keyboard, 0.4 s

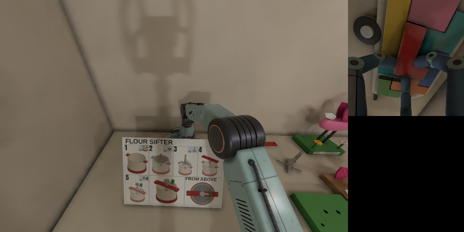R 72 603 529, -2 100 0, 27 1 96, 32, tips 0 -25 132, 21 11 133, -20 11 132. Base. Camera 628, 0 60 80, 100 0 0

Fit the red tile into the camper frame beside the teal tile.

> a1 f2 w2 x15
